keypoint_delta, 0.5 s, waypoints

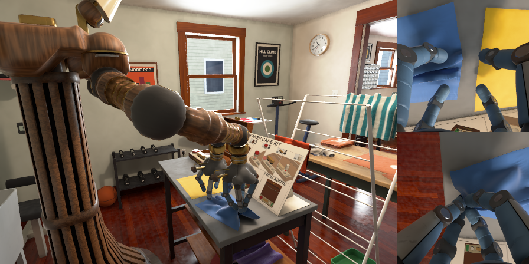R 151 465 715, 4 100 -8, 33 6 94, 2, tips 0 -6 182, 17 1 177, 2 16 179, -9 4 183. L 57 496 901, -7 99 16, -93 -12 34, 74, tips 0 47 179, 47 0 179, 0 -47 178, -47 0 179. Base. Camera 539, -1 22 98, 100 3 0

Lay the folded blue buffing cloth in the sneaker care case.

R500500500501500504498499496t500517491i487499493m498483491r525496487 L500519500496499501504500498t500500500i500500500m500500500r500500500 B500500500
